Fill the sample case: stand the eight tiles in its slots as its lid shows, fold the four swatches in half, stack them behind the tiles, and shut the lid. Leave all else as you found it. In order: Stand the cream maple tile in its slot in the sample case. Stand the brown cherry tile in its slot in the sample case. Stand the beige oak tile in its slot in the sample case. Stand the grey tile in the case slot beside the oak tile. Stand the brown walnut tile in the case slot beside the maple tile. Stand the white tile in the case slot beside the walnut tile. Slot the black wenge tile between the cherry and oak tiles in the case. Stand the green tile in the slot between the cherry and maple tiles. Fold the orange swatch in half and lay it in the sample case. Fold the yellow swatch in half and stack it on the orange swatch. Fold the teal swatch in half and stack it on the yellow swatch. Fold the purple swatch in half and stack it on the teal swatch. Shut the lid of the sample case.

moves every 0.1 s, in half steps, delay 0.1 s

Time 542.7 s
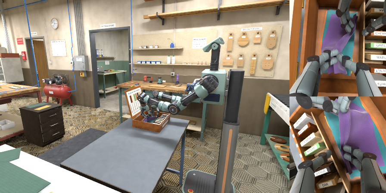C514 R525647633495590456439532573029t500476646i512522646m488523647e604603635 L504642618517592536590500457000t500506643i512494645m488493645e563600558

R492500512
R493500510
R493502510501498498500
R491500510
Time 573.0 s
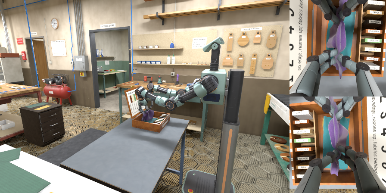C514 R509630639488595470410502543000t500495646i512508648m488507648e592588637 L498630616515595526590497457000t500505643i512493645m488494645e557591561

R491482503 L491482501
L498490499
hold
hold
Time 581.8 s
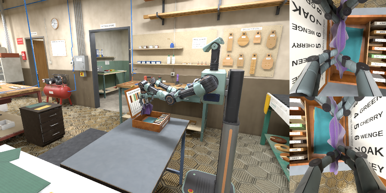C514 R509619659476594476410488542000t500495646i512508648m488507648e594589647 L498618635502595531590512458000t500505643i512493645m488494645e559583571

hold
hold
L503498499
hold
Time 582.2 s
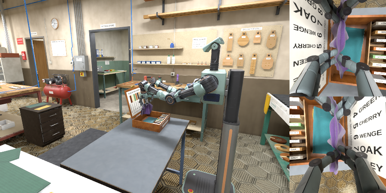C514 R509619660476594476410488542000t500495646i512508648m488507648e594589647 L498619635502595532590512458000t500505643i512493645m488494645e560583571

hold
hold
hold
hold
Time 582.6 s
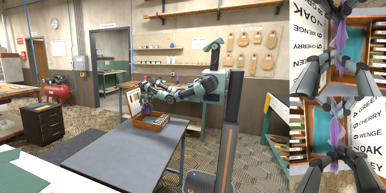C514 R509619660476594476410488542000t500495646i512508648m488507648e594589647 L498619636502595531590512458000t500505643i512493645m488494645e559583571

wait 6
R503506497 L501506496
R501514496501500503500 L499516496
R501520496 L499522496501500503500
R500520494 L499518496
R501518492 L498516493501500503500
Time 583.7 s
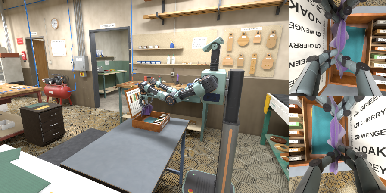C514 R509622659475594477410487542000t500495646i512508648m488507648e595590647 L498622635501595532590513458000t500505643i512493645m488494645e560585570

R499514489501500503500 L495512488
R497508484 L494510486501500503500
R495506482501500503500 L491504482
R494504479 L491504482501500503500
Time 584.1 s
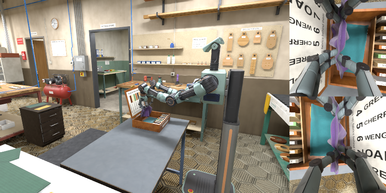C514 R508625657474594477410486542000t500495646i512508648m488507648e596592644 L496625633500595532589515458000t500505643i512493645m488494645e560587569

R496504480501500503500 L491502482
R496504480 L491504482
R496506480501500503500 L490506480501500503500
R493508481 L492506481
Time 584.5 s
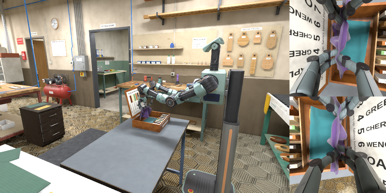C514 R506626653473594478410484542000t500495646i512508648m488507648e596592641 L494626630499594533589516458000t500505643i512493645m488494645e559588567

R493508481 L493506483
R495506482501500503500 L491504482
R495508482 L491506482
R495508482 L492506481501500503500
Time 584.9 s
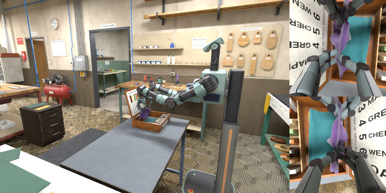C514 R505628649472593479411483542000t500495646i512508648m488507647e595593639 L491628626498594533589517458000t500505643i512493645m488494645e558589564

R495508482 L493506481
R495506482 L493506483
R496508480 L493506483
R495508482 L493506483
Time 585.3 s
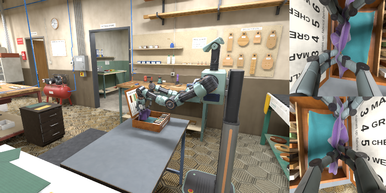C514 R503630645472593479411482542000t500495646i512508648m488507647e595593637 L489630623497594534589518458000t500505643i512493645m488494645e558591562

R497508482 L493506483
hold
L500500494
R503498499
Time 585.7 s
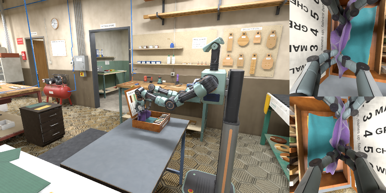C514 R502632643472594479411482542000t500495646i512508648m488507647e595592635 L488631621497594534589518458000t500505643i512493645m488494645e557591561

hold
L503496499
hold
hold
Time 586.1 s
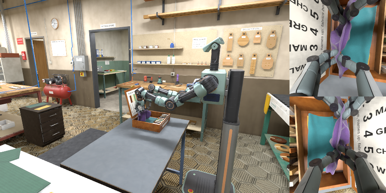C514 R502632643472593479411482542000t500495646i512508648m488507647e595592635 L488631621497594534589518458000t500505643i512493645m488494645e557592561

hold
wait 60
R504490499497500497500 L508492496497500495500
R509484499496500492500 L515486492496500492500
R509482497497500491500 L518484491495500490500
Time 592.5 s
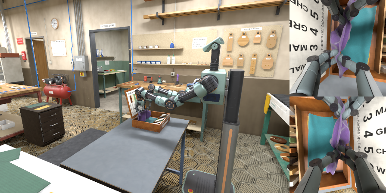C514 R502631642473594477411484542000t500495646i512508648m488507647e594591636 L488630620499594533589516458000t500505643i512493645m488494645e557591561

R512484495497500491500 L520486490495500490500
R513484494495500490500 L520486490497500491500
R515486492495500490500 L520488490496500492500
R517488493496500492500 L520492490496500492500
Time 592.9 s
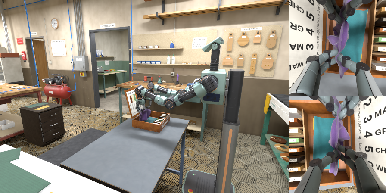C514 R504628641480595475410492542000t500495646i512508648m488507648e592588637 L492628618505595530590509458000t500505643i512493645m488494645e556590561

R517490493496500492500 L521492492497500491500
R519492492496500492500 L522492490497500491500
R517492493496500492500 L520492490496500492500
R513496494 L515496492497500495500
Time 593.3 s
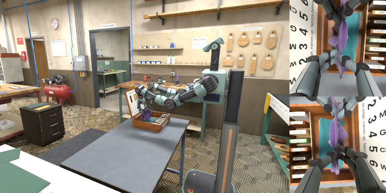C514 R507627640485595472410498543000t500495646i512508648m488507648e592588637 L496627616511596528591502458000t500505643i512493645m488494645e557591561

R507496498
hold
hold
hold
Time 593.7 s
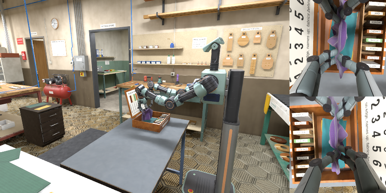C514 R508627640486595471409499542000t500495646i512508648m488507648e592588637 L497627616512596527591500457000t500505643i512493645m488494645e557591561

hold
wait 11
Rt500514493i500489495m500490495
Rt500511495i500491496m500492496
Rt500510496i500492497m500493497
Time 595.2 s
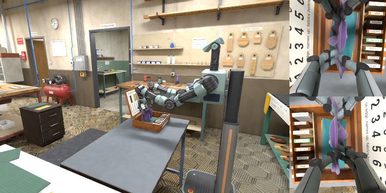C514 R508627640486595471409499542000t500495646i512508648m488507647e592588637 L497627616512596527591500457000t500505643i512493645m488494645e557591561

R504498501t500509496i500493497m500494497
R505498504t500508497i500494497m500494498
R506498506t500507497m500495498
R506498508i500494498
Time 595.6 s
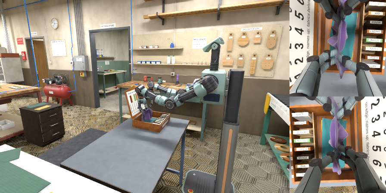C514 R509627640486595471409499542000t500495647i512509648m488508648e592589637 L497627616512596527591500457000t500505643i512493645m488494645e557591561

R508498509i500494498
R508498509t500506498
R506498506m500495498
R506498508
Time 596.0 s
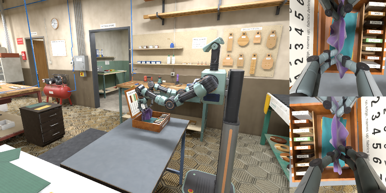C514 R509627642486595471409499542000t500495647i512509648m488508648e593589638 L497627616512596527590500457000t500505643i512493645m488494645e557591561

R506496508
R506498506
R506498506 Li500507497
hold
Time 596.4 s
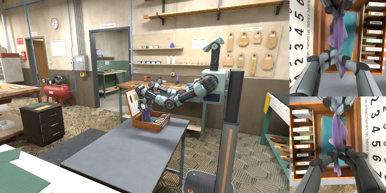C514 R510627643486595471409499542000t500495647i512509648m488508648e593589639 L497627616513596527590500457000t500505643i512493645m488494645e557591561

hold
hold
hold
hold
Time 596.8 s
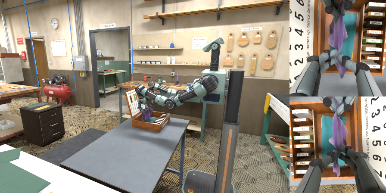C514 R510627643486595471409499542000t500495647i512509648m488508648e593590639 L497627616513595527590500457000t500505643i512493646m488494645e557591561

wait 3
Rt500505498i500495498
Rm500496499
hold
R505498504m500496498
R505498506
R506498506
R506498508
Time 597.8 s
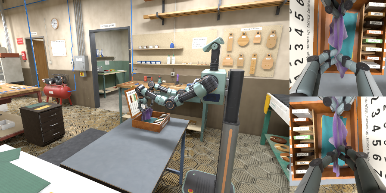C514 R510627643486595471409499542000t500495647i512509648m488508648e593590639 L497627616513595527590500457000t500505643i512493646m488494645e557591561

R506498506
hold
hold
hold
hold
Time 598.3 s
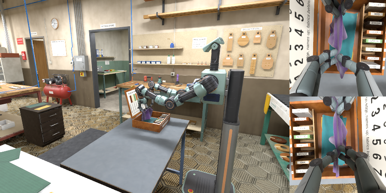C514 R510627643486595471409499542000t500495647i512509648m488508648e593590639 L497627616513595527590500457000t500506643i512493646m488494645e557591561

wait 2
R502498501t500506497i500494498m500495498
R499498496t500510495i500492496m500493497
R499498491t500513493i500489495m500490496
R499498491t500515493i500488495m500489496
R500496494m500489495
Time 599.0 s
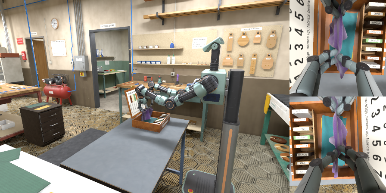C514 R510627642486595471409499542000t500496647i512508648m488507647e593589638 L497627616512596527591500457000t500506643i512493646m488494645e557591561

R501496496
hold
hold
hold
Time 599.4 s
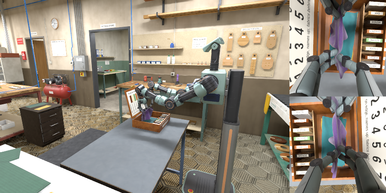C514 R509626642486595471409499542000t500496647i512508648m488507647e593589638 L497627616512596527591500458000t500506643i512493645m488494645e557591561

hold
L502496501
R501498503 L499496502 B499501500
R498498508 L498498508 B496503500
R493498515 L494498513 B493505499
